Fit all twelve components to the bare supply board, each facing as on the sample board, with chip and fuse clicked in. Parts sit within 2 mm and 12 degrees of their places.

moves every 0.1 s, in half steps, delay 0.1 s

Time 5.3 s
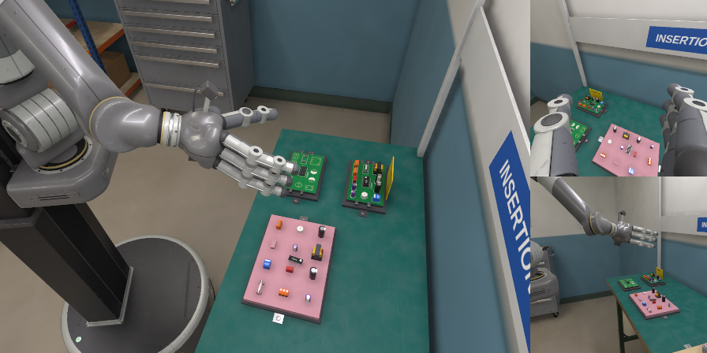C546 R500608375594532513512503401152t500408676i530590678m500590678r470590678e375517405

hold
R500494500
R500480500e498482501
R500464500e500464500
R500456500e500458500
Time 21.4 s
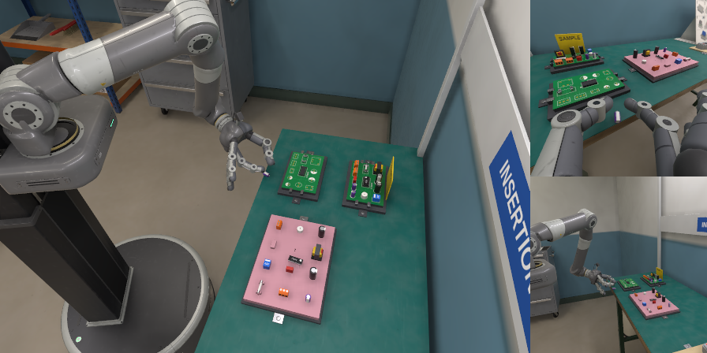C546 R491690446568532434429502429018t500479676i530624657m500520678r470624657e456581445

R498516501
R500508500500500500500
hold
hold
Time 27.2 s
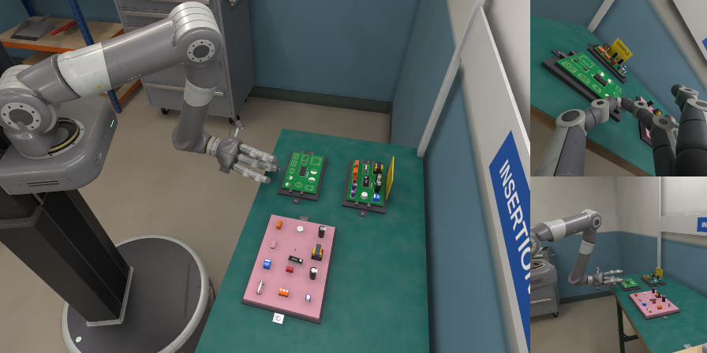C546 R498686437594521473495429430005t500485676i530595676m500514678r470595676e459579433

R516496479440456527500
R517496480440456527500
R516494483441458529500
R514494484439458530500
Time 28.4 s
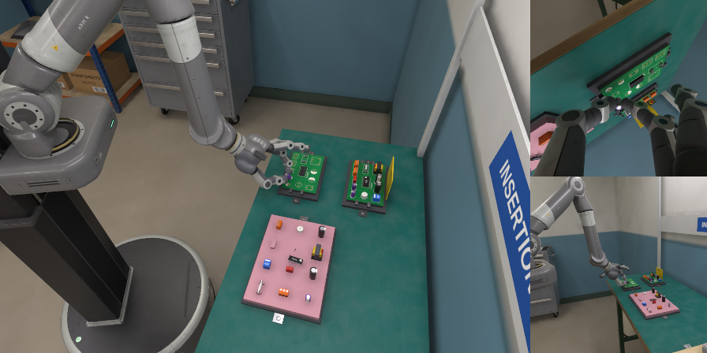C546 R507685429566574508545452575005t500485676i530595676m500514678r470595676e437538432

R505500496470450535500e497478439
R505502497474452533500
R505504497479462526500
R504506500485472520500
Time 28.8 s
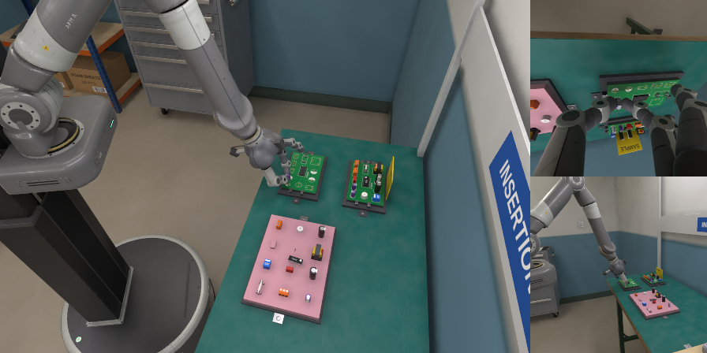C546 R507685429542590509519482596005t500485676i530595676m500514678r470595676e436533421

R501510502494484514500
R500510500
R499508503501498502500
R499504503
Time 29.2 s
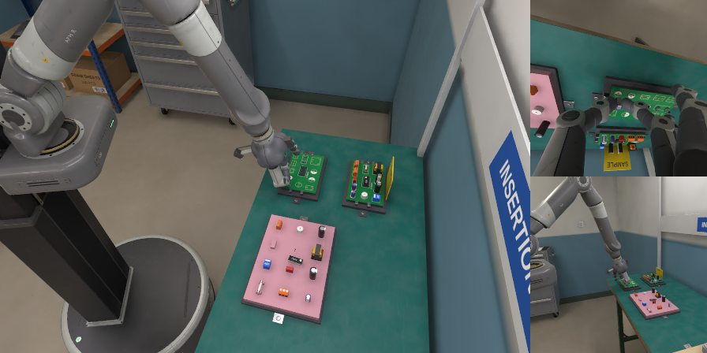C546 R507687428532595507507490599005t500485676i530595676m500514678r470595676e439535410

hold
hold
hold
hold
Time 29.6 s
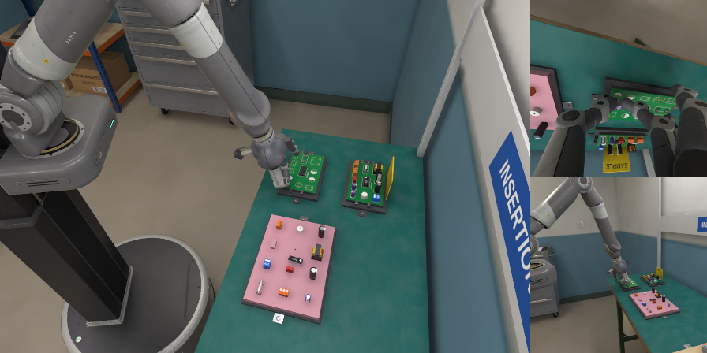C546 R507687429532595507506490599005t500485676i530595676m500514678r470595676e439536410

hold
R500500500501500502500
R500502500502500504500
R500506500
R500508500
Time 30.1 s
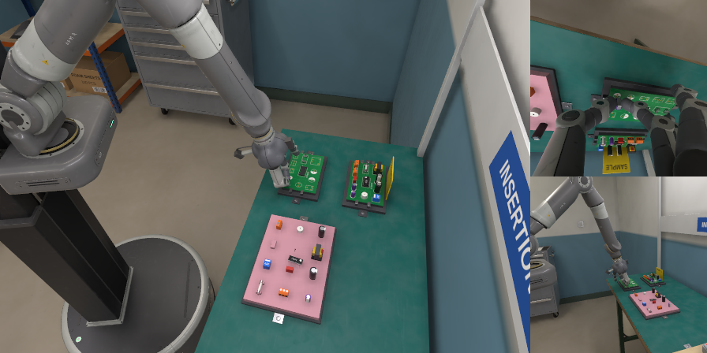C546 R507687429531595508507490599005t500485676i530595676m500514678r470595676e440536408

R498508501
R500506500
R500506500
R500506500
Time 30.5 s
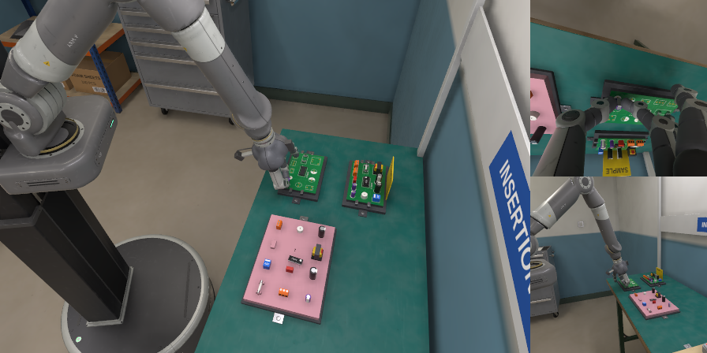C546 R507689429530595508507489599005t500485676i530595676m500514678r470595676e441537408

hold
hold
Rt500504499m500493498
Rt500501499m500498499
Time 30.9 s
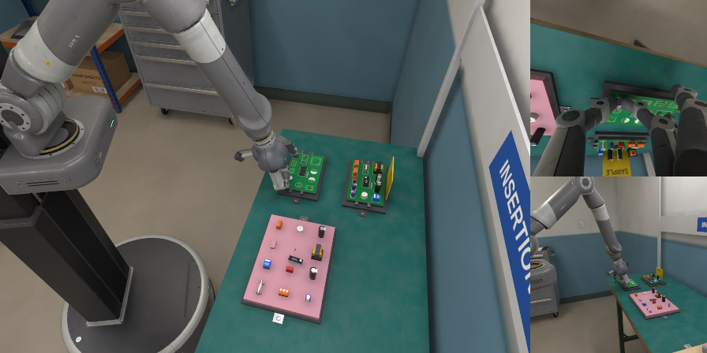C546 R507690429530595508507490599006t500485676i530595676m500514678r470595676e441538408

Rt500499500m500501500
Rt500498500m500502500
Rt500497500m500503500
Rt500496500m500504500
Ri500502499r500502499
Rt500497500i500515492r500515492
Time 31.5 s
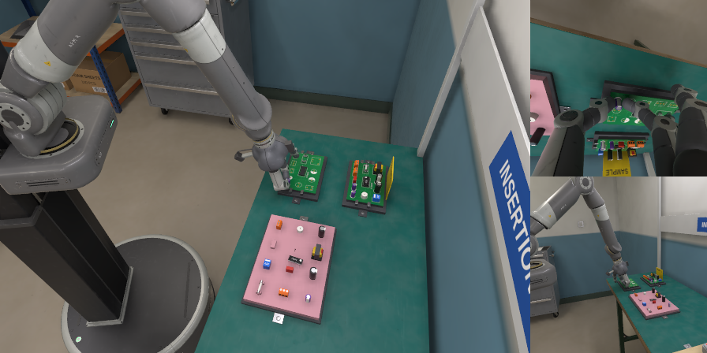C546 R507690429530595508507490599012t500481676i530595676m500517678r470595676e441538408

Ri500517491r500517491
Ri500516490r500516490
Rt500499500i500512492r500512492
Ri500508494r500508494
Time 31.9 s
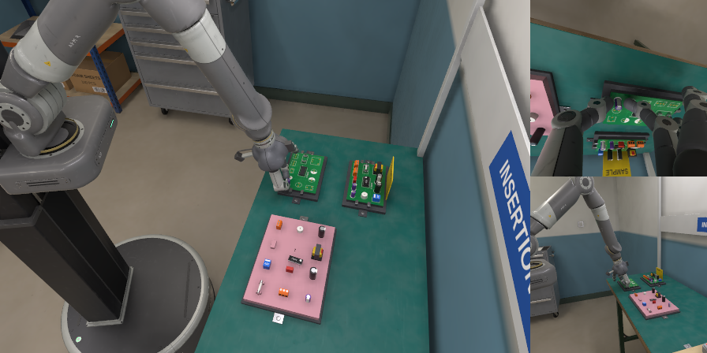C546 R507690429530595508507489599017t500479676i530611668m500519678r470611668e441538408

Rt500499500
R500494500
R500486500
R500478500i500502498r500502498
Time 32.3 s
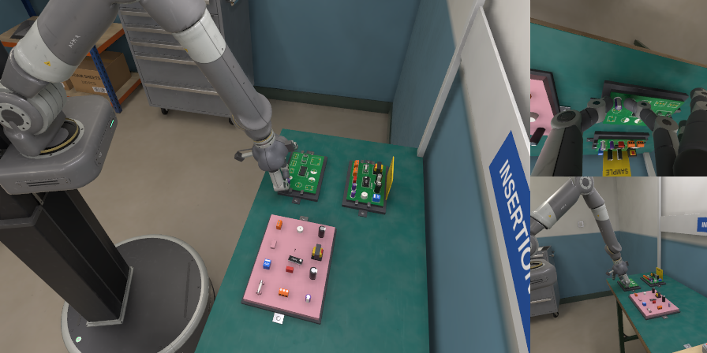C546 R507689429530595508507489599017t500478676i530618662m500519678r470618662e441537408

R500474500i500504497r500504497e486484489
R500478500i500505496r500505496e487486491
R500486500i500504497r500504497e490492494
R498494501i500502498r500502498e496496495
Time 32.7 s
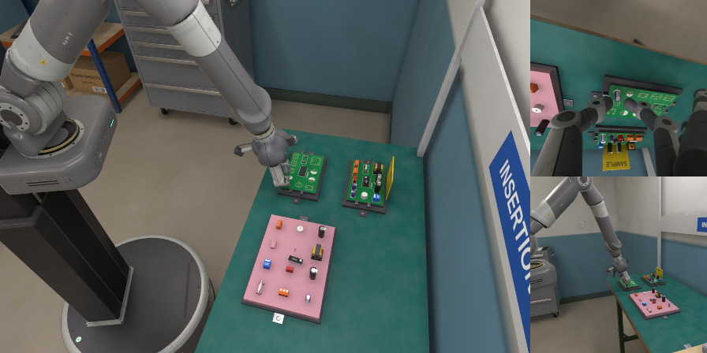C546 R507684429530595508507490599018t500478676i530622659m500519678r470622659e438534406

Re499498498
hold
Ri500503497r500503497
Rt500497500m500503500
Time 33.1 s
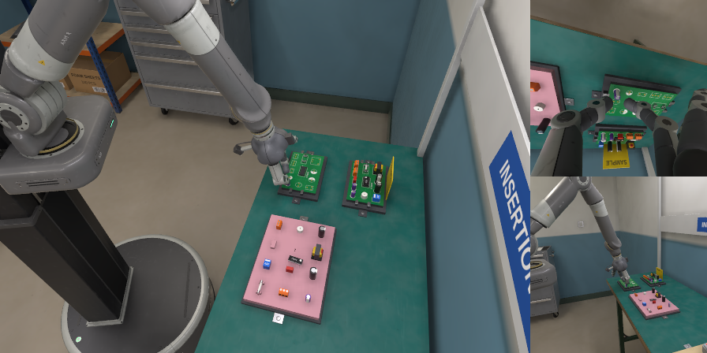C546 R507684429530595508507490599018t500478676i530621660m500519678r470621660e437534406

R501498497500502500500
R500496496500508500500
R498492492501520502500t500499500
R496490487501534502500i500504496r500504496
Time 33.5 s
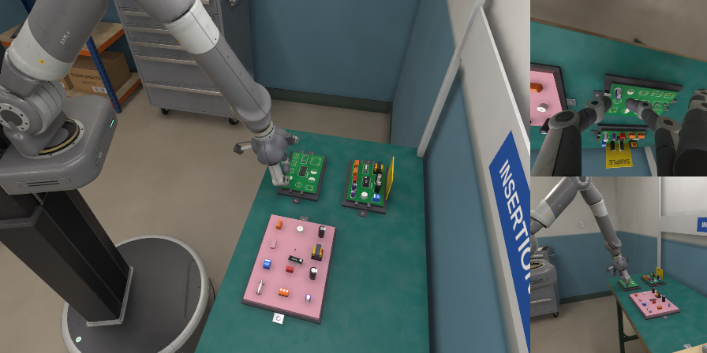C546 R507683428530595507512489599023t500476676i530622660m500522678r470622660e437533406

R496492478501550502500
R496494473500562504500
R497496470500566504500i500503497r500503497
R494498470502568504500e495504558
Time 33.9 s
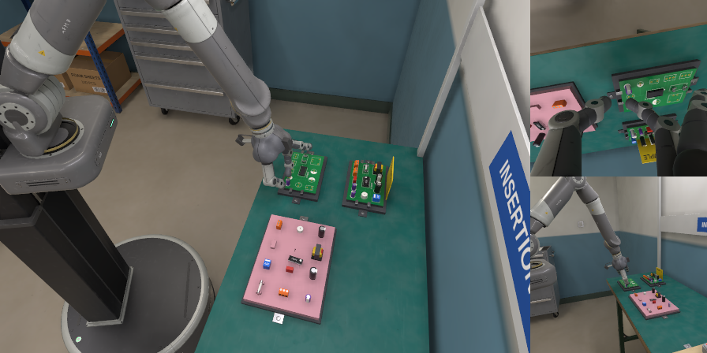C546 R506681423528596495550489586023t500476676i530622660m500522678r470622660e435532416

R494500470502568504500e499508552
R496500469502568504500
R495500467502568504500i500503497r500503497
R495500467502568504500
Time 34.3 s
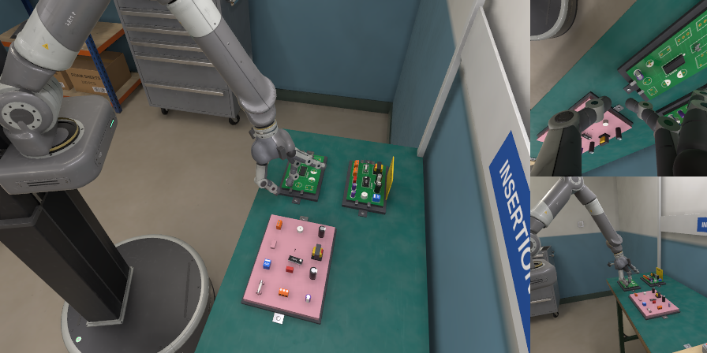C546 R505682415520597484587490547023t500476676i530621660m500522678r470621660e435533426

R496500469503568501500
R496500469503566501500i500503497r500503497
R497500466504566500500
R497500466504568500500i500503497
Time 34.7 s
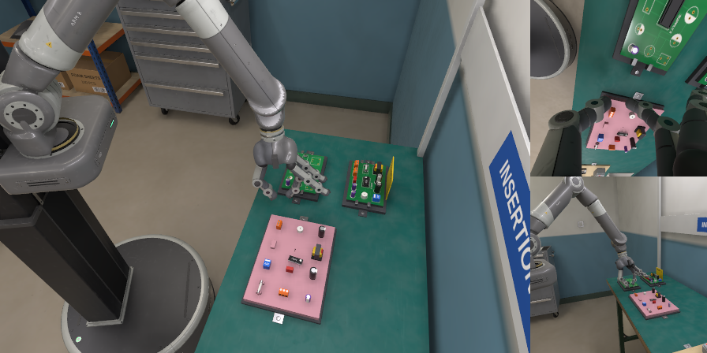C546 R504681408509597479599490496023t500476676i530619662m500522678r470620662e436536430

R494500465504568500500i500503497r500503497
R495500467504566500500i500503497
R494500465504566498500i500503497r500503497
R494500465504568498500i500503497r500507494
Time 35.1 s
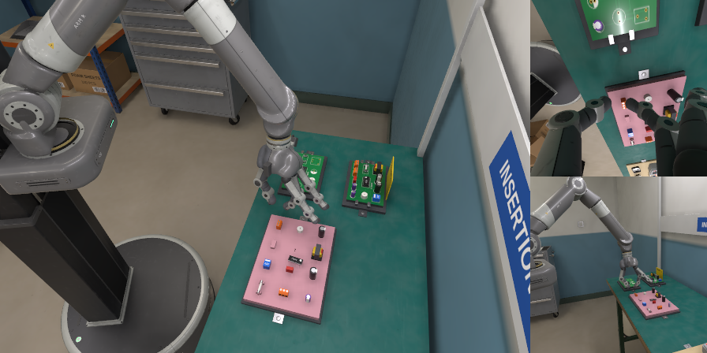C546 R502681400498598481583491446023t500476676i530617663m500522678r470618663e440539430

R494500465504568498500
R493500463503568496500i500505496r500508493
R493500463503566496500i500506495r500503497
R491500464501566497500
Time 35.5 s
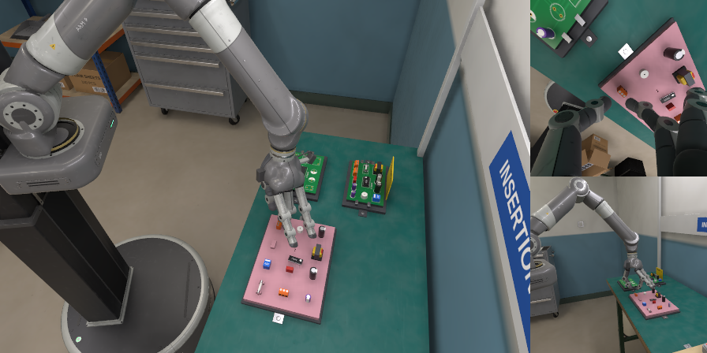C546 R501681392491599486543491410023t500476676i530617664m500522678r470625657e442543429

R492500466501568497500i500505496
R495500467502568495500i500505496
R492500466500566496500i500505496
R491500464500568496500i500503497
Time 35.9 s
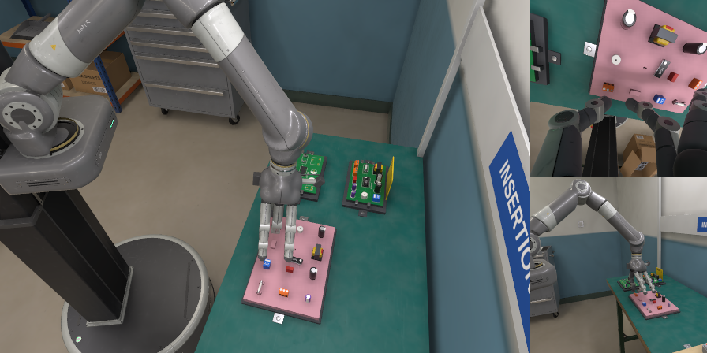C546 R499681385489599493491492401023t500476676i530622659m500522678r470624657e445545427

R492500466500568496500
R491498464498566496500
R490500467498566496500
R491500469498568496500
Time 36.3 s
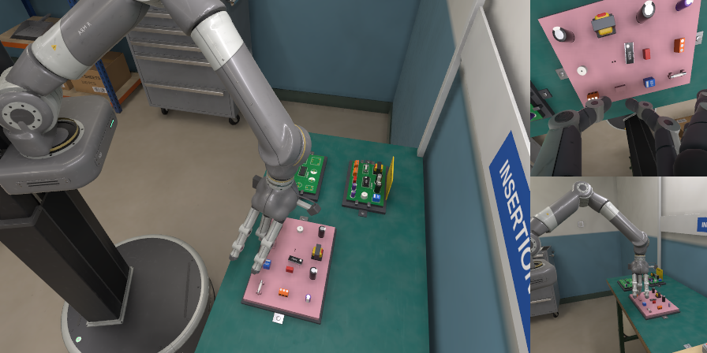C546 R498681377489599498442492419023t500476676i530624657m500522678r470625657e447548426

R492500466496568497500
R492500466496566497500
R491500469496566497500
R493500468495568498500
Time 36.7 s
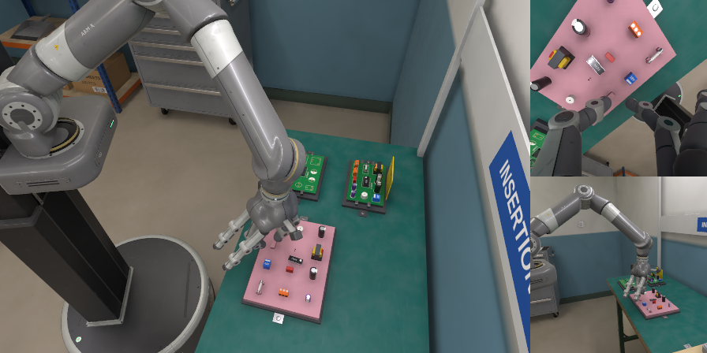C546 R496681370492600501409493460023t500476676i530625657m500522678r470625657e449551426

R493500468495566498500
R494500470496562500500
R494506474497554499500
R495512480497540499500
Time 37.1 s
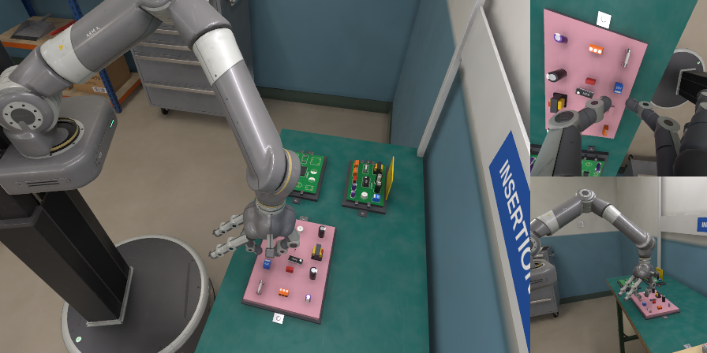C546 R495682363493600502401493510023t500476676i530625657m500522678r470625657e451555427

R497516488498524501500
R500516496498512501500
R499512498
R499506498
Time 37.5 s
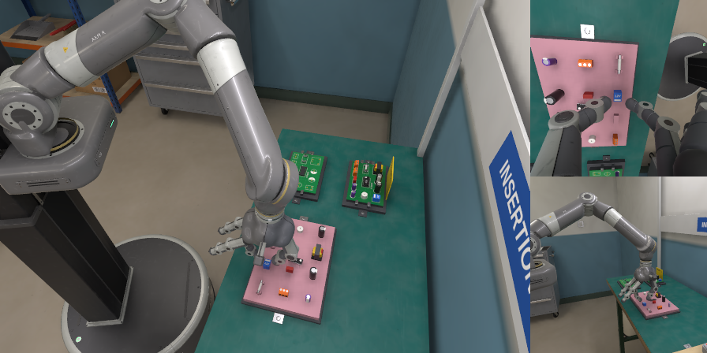C546 R494685361493600502404493527023t500476676i530625657m500522678r470625657e454560427

R500502500
hold
hold
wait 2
R498504501502500499500
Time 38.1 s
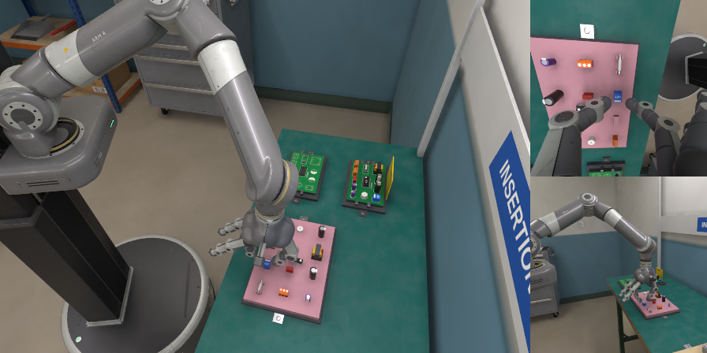C546 R494686361493600501404493526023t500476676i530625657m500522678r470625657e454560427

R497510499
R499514498
R500516500
R500516500
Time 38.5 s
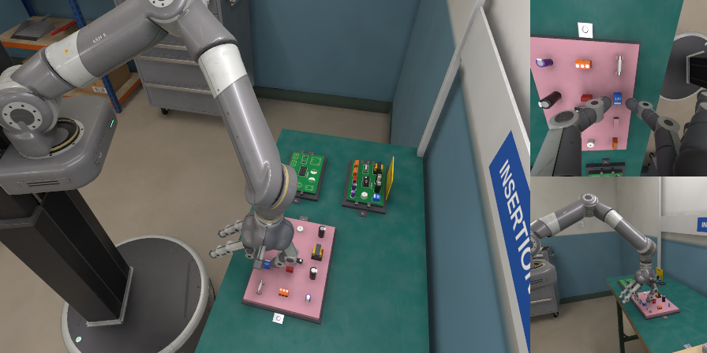C546 R494688361494600502404493526023t500476676i530625657m500522678r470625657e454561426

R500512500
R500506500
hold
hold
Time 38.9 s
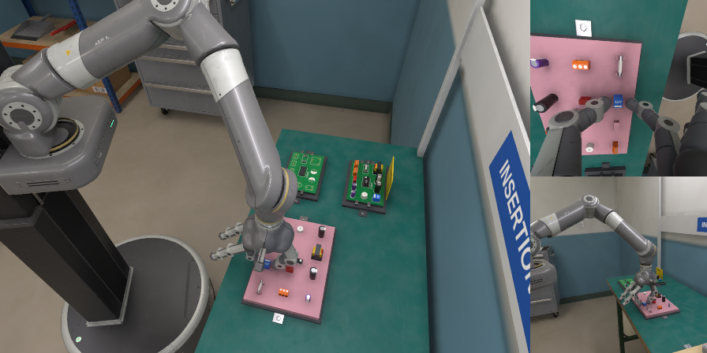C546 R494690361494600502404493526023t500476676i530625657m500522678r470625657e455563426

Rt500504500m500495500
Rt500505500
Rt500505500m500495500
Rt500505500m500494500
Rt500505500m500494500
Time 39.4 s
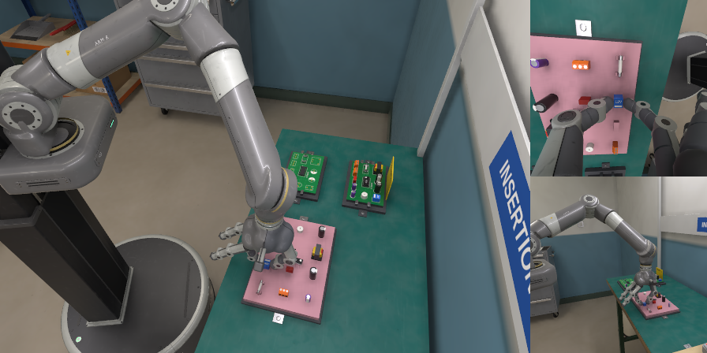C546 R494690361494600502404493526014t500480676i530625657m500517679r470625657e455563426

Rt500502499m500495498
Rt500507497i500495505m500488495r500495504
Rt500512495i500493506m500481491r500493506
Rt500513495i500493506m500480491r500493506
R500496500t500514495i500492506m500480491r500492506
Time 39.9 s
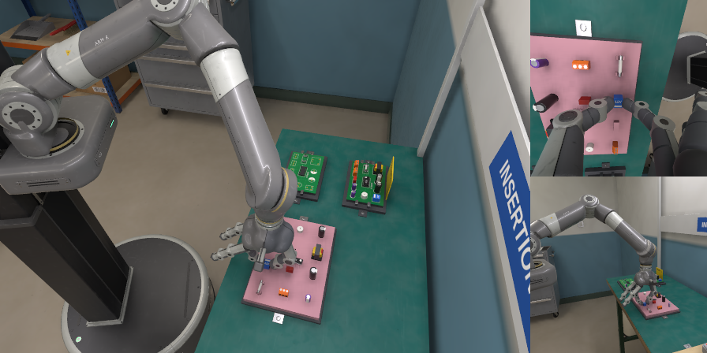C546 R494690361494600502404493526011t500481676i530621660m500515678r470621660e455563426

R500490500i500492506r500492506
R502480504500498500500i500492506r500492506
R505470511500492500500i500492505r500492505
R513466527500480500500i500492505r500492505
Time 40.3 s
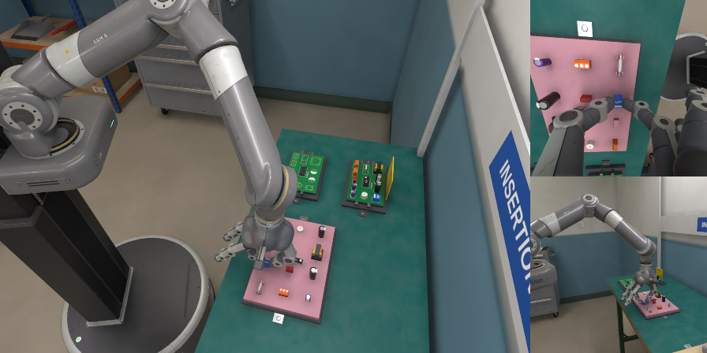C546 R494688361494600502404493526010t500482676i530612667m500515678r470612667e454561427

R523468547500468500500i500493504r500492505
R533480568500454500500i500493504r500492505
R540490583500442500500
R544496590498438501500i500495502
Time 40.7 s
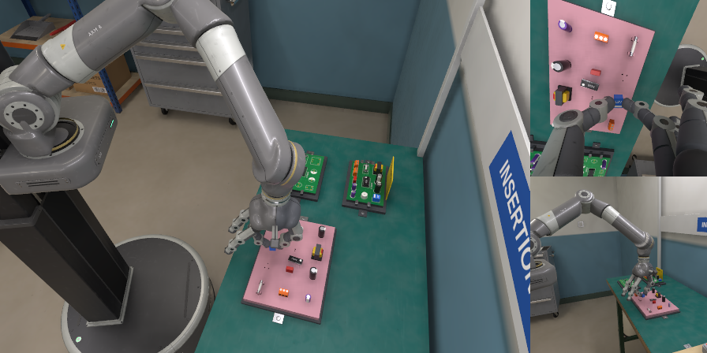C546 R499681371494600501400494501010t500482676i530603673m500515678r470602673e450556432

R547498593500436500500
R547500593500436500500i500497501
R546500589500436500500i500496502
R545500592500436500500
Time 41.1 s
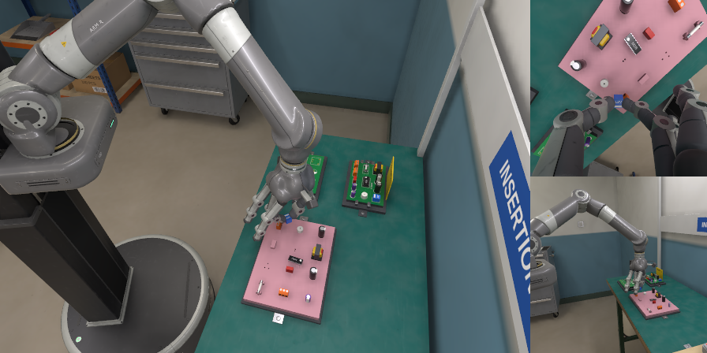C546 R509681391494600497412493454010t500482676i530598675m500515678r470599675e447554439

R545500592502438499500
R544502590502438499500
R541504584502442499500
R535512572500450500500
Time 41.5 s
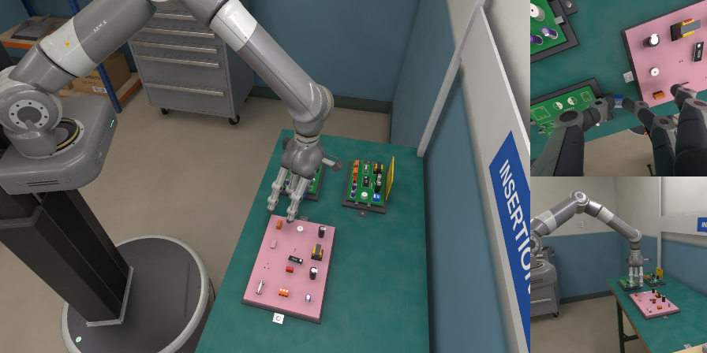C546 R519681412496600494445493417010t500482676i530595677m500515678r470599675e446556444

R527520556499462498500
R516524532501478497500
R507524514502490499500
R504516503
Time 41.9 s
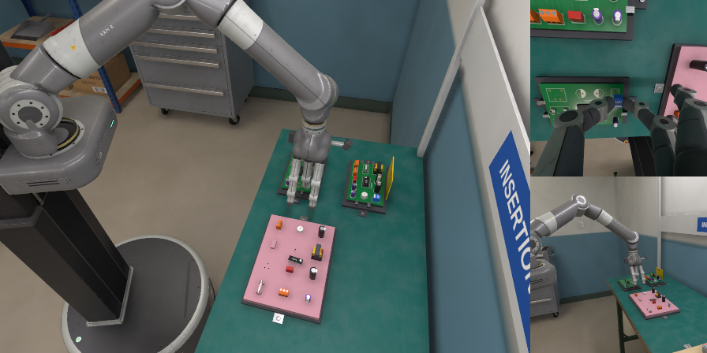C546 R525685424498600493472493404010t500482676i530594677m500515678r470599675e447560447

R500510500
hold
hold
hold
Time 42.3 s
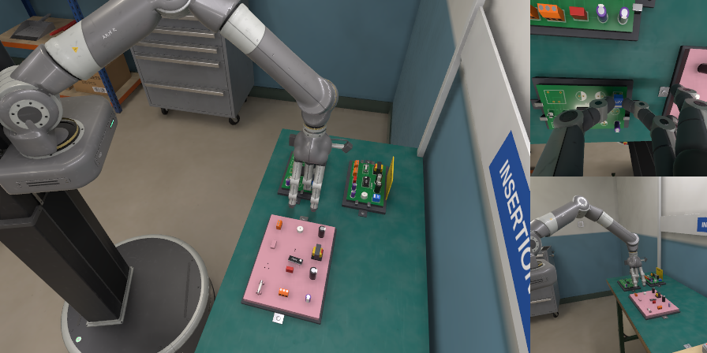C546 R525688425498600494473493404010t500482676i530594677m500515678r470599675e448561447

R500500500500498500500
hold
hold
R500500500503500501500
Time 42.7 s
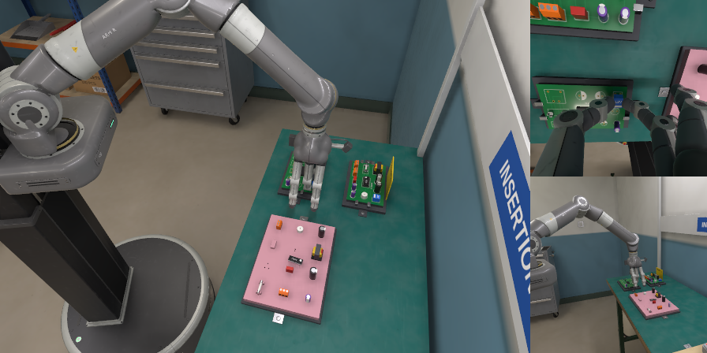C546 R525687425498600494474493404010t500482676i530594677m500515678r470599675e448561447

R500502500
R500504500
R500506500
R500506500
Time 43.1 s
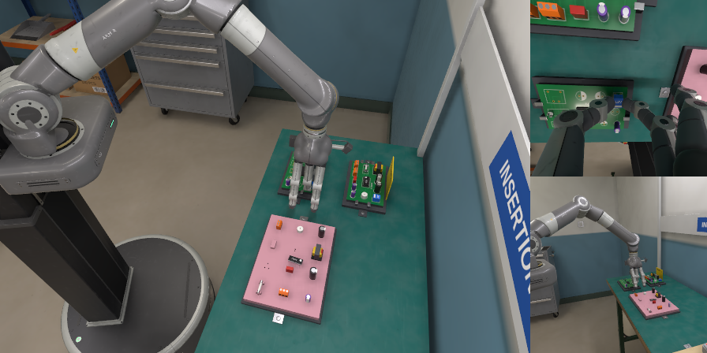C546 R525688425498600495474494404010t500482676i530594677m500515678r470599675e448562446

R500506500
R500506500
R500508500
R500508500
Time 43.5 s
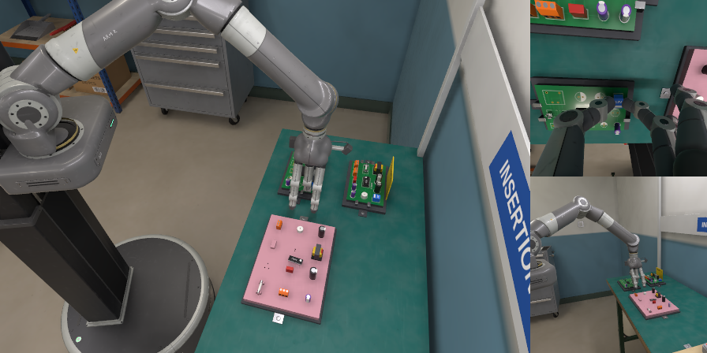C546 R525689425498600495474494404010t500482676i530594677m500515678r470599675e449562446

R499508498
R499508498
hold
hold
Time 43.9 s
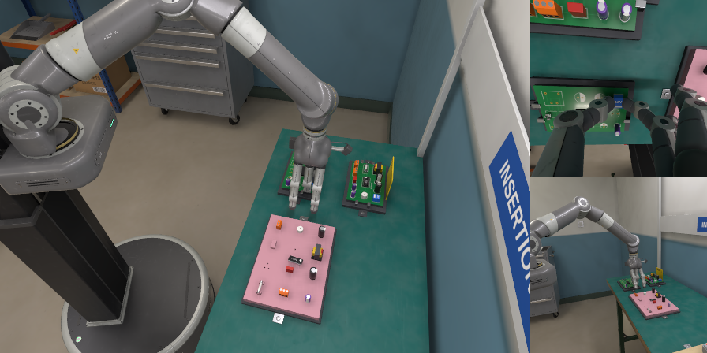C546 R525690425498600495474495404010t500482676i530594677m500515678r470599675e449563446

hold
Rt500510496m500485494
Rt500503499m500495498
Rt500499500m500501500
Rt500498500m500502500
Rt500497500m500503500
Rt500495500m500503500
Rm500503500
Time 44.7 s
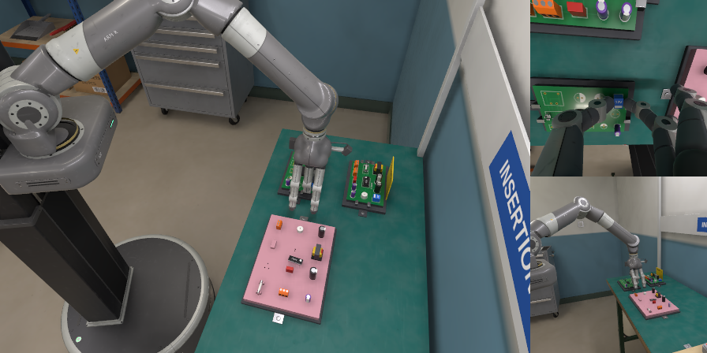C546 R525690425498600495474495404015t500480675i530594677m500518678r470599675e449563446

R500502500t500495501
Rt500495501
hold
R500500500t500495501
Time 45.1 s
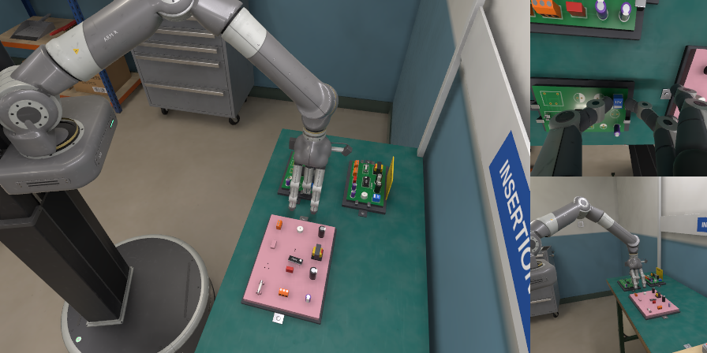C546 R525690425498600495474495404020t500478675i530594677m500521678r470599675e449563446

R500492500
R500484500
R500478500t500501500i500511494r500510494
R500478500t500502500i500518490r500515491
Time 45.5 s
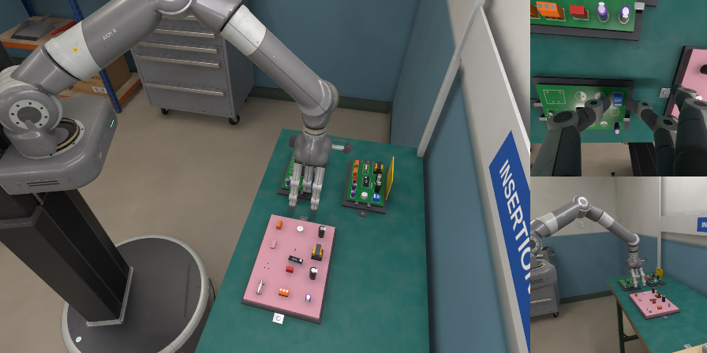C546 R525688425498600495474495404024t500474676i530595677m500521678r470599675e448562446

R500486500i500523486m500501500r500515490
Ri500518488r500512491
Rt500501500i500512490r500510492
Ri500507494r500510492
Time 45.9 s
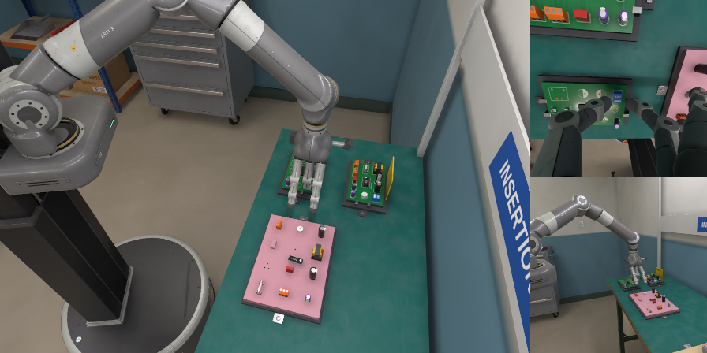C546 R525685425498600495474494404023t500476676i530619662m500522678r470616664e448560446

Rt500499500m500502500
R499498494i500503498
R497492486500500496500r500501499
R495482462497504490500
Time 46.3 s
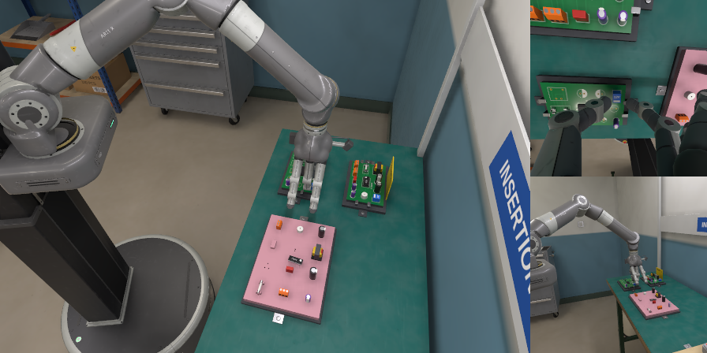C546 R525685424498600495474494404024t500475676i530625657m500523678r470624657e448560446

R494474438496508487500
R492476410492510479500
R489482392490512474500
R488490384489512472500
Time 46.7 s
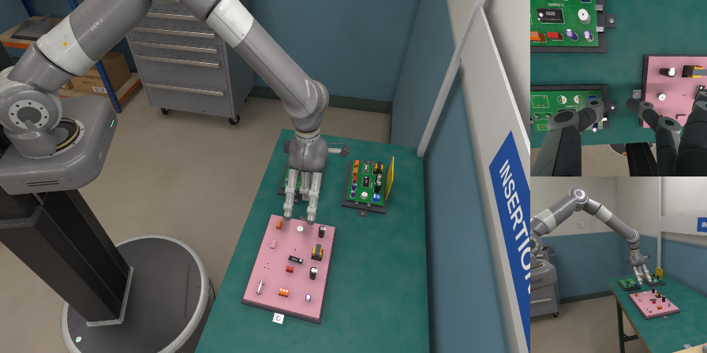C546 R524680408511599490467494406025t500475676i530625657m500523678r470624657e444552443

R488496379489512472500
R490500378489514472500
R490502383487514473500
R489502396486512476500
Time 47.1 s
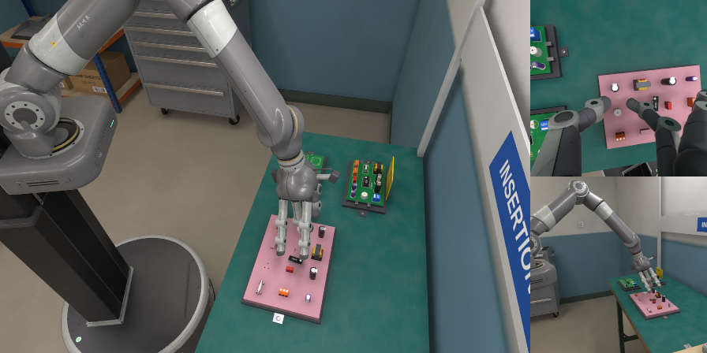C546 R523679381530593480457495410025t500475676i530625657m500523678r470624657e443544432

R491502413488510479500
R493502421491510482500
R495504425491508482500
R495506436491506486500
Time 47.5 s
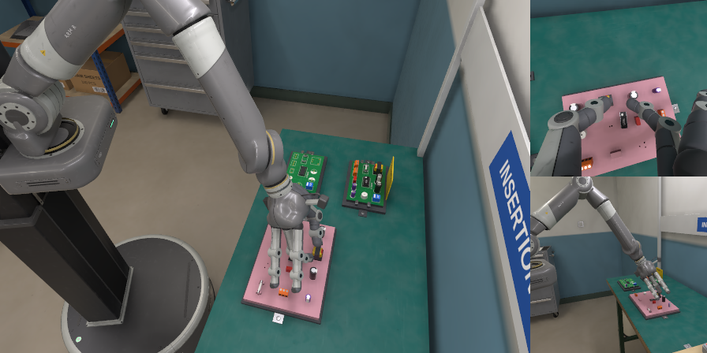C546 R521680361542586470449495414025t500475676i530625657m500524678r470624657e443540414

R497506462494504492500
R498508487497502495500
R500506496
R501504497
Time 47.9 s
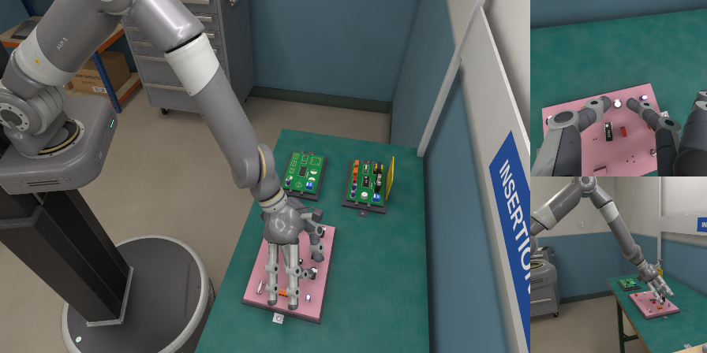C546 R521681354546582466447495416025t500475676i530625657m500524678r470624657e442540400

hold
hold
hold
hold
hold
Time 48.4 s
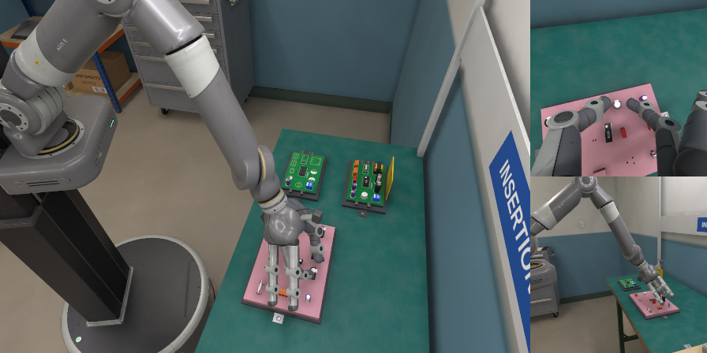C546 R521682353546582466446495416025t500475676i530625657m500524678r470624657e443540400

R500506500
R499514498
R499520498
R498522501
